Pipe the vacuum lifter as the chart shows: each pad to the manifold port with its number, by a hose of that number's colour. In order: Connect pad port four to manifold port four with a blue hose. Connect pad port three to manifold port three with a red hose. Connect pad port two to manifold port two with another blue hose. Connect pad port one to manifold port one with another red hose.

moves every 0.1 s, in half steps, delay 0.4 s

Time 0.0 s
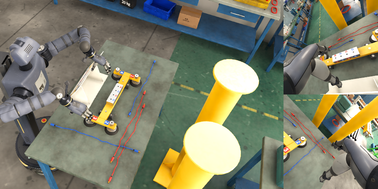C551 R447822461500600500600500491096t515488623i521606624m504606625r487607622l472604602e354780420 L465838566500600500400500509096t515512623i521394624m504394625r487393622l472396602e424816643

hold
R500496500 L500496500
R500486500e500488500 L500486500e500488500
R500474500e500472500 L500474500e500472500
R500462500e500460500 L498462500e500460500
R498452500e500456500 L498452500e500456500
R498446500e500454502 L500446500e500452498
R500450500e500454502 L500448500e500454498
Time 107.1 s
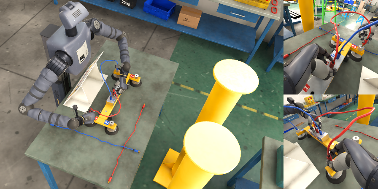C551 R451882507487564575598500518002t515536624i516561625m507545563r490542556l478542551e358847483 L490884556438569464450500586015t515474624i515432626m507457574r490459565l479461559e495844673

hold
hold
R500500500494500497500
R498500500490500495500
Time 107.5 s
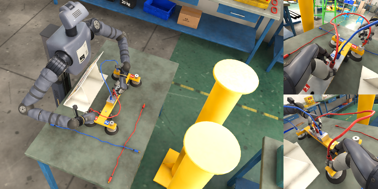C551 R451882507487564575598500518002t515536624i516561625m507545563r490542556l478542551e358847483 L490884556438569464450500586015t515474624i515432626m507457574r490459565l479461559e495844673

R498502500492500495500
R500506500
R502508500
R500508500
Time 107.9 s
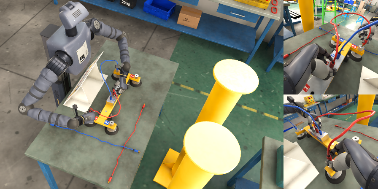C551 R451882507488567573598499518002t515536624i516561625m507545563r490542556l478542551e357847484 L490884556438569464450500586015t515474624i515432626m507457574r490459565l479461559e495844673

R500506500
R500504500
hold
hold
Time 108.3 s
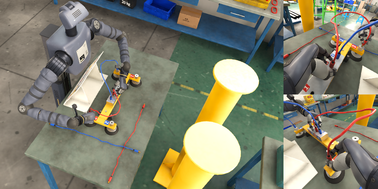C551 R451884507488568572598498518002t515536624i516561625m507545563r490542556l478542551e357847484 L490884556438569464450500586015t515474624i515432626m507457574r490459565l479461559e495844673

hold
R500506500
R500510500
R498512500
R498514500
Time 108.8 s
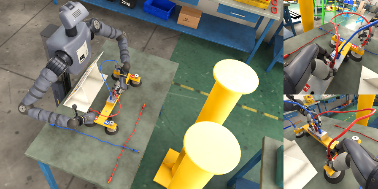C551 R451884507488568572598498518002t516536624i516561625m507545563r490542556l478542551e357847485 L490884556438569464450500586015t515474624i515432626m507457574r490459565l479461559e495844673

hold
hold
hold
Rt500521492i503479492
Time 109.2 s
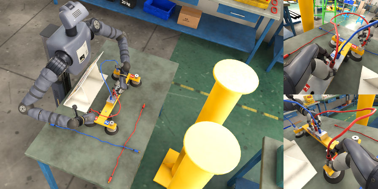C551 R451885507489568572598498517002t517536624i516560625m507545563r490542556l478542551e357848485 L490884556438569464450500586015t515474624i515432626m507457574r490459565l479461559e495844673

R498504500t500510497i501490497
R498502500t500499500i501500500
R498502500494500501500t500498500i500501500
R500500502486500499500t500498500i500503500
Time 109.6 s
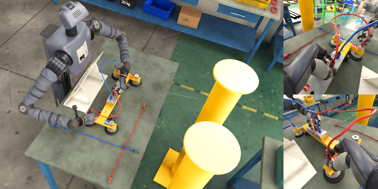C551 R451886507489568572598498518002t517536624i516560625m507545563r490542556l478542551e357848485 L490884556438569464450500586015t515474624i515432626m507457574r490459565l479461559e495844673

R500496504476500498500t500497500i500503500
R499494506472500497500t500497500i500503500
R499494506470500495500t500497500i500501500m500500501
R499494506472500495500t499497500m500499505r500498503l500499504
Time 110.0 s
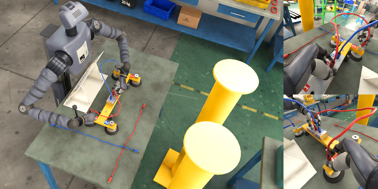C551 R451886507488569571598498518005t517534624i516562625m507545563r490542556l478542551e357848485 L490884556438569464450500586015t515474624i515432626m507457574r490459565l479461559e495844673

R500494504478502498500i499500500m500498507r500498506l500499503
R500496502484500498500t498498500m500499507l501498506
Rm499500505r500500502
Rr500500502l500500503
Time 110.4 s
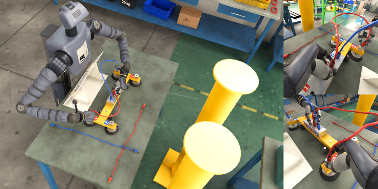C551 R451886508491583554598499518010t517530624i516565625m507545564r490542556l478541551e353844484 L490884556438569464450500586015t515474624i515432626m507457574r490459565l479461559e495844673

Rm500500502r500500502l500500502
Rm500500502r500500502
Rr500500502
Rr500500502
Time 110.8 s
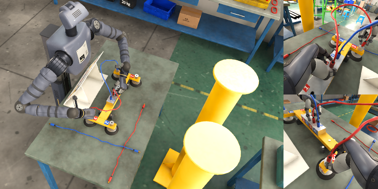C551 R451885508492588546598500518012t515528624i515566625m506543572r490540562l479539558e353843484 L490884556438569464450500586015t515474624i515432626m507457574r490459565l479461559e495844673

hold
hold
hold
R500500498t500504500i500496500
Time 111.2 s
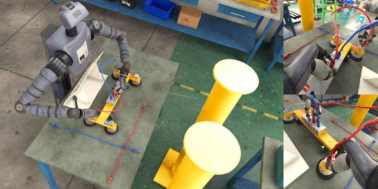C551 R451885508491588546598500518012t515528624i515566625m506543574r490540564l479539559e353843484 L490884556438569464450500586015t515474624i515432626m507457574r490459565l479461559e495844673

Rt500505500i500495500
Rt500505500i501495500
Rt500505500i501494500
Rt500504500i500499500
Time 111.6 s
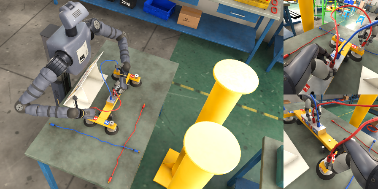C551 R451885508491588546598500518012t515528624i515566625m506543574r490540566l479539559e353843484 L490884556438569464450500586015t515474624i515432626m507457574r490459565l479461559e495844673

Rt500504499i500495499
Rt501510496i502488495m500500498r500500498l500500498
Rt501517494i503481493m500500497r500500497l501500497
Rt502518494i503481493m500500497r500500497
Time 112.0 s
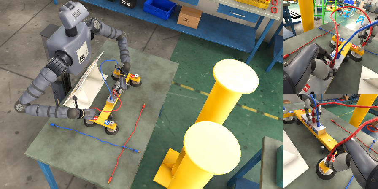C551 R451885507491588546598500518005t515533625i516561626m506543574r490540566l479539559e353843484 L490884556438569464450500586015t515474624i515432626m507457574r490459565l479461559e495844673

Rt502519493m500500497r500500497l501501498
Rm500500497r500500497l500500498
Rm500500497r500500497l500500498
Rt502518494m500500497r500500497l500500498
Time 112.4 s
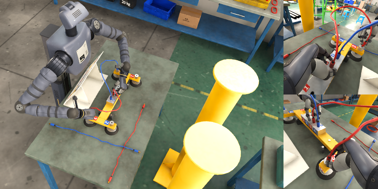C551 R451885507491588546598500518003t515534624i516559625m506544572r490540564l479539557e353843484 L490884556438569464450500586015t515474624i515432626m507457574r490459565l479461559e495844673

hold
R500500500t503520493i504480492m500500497r500501498l500501498
R500504500500500498500t503521492i504478491m500500497
R498508500t503522492m500500497r500501498l500501498
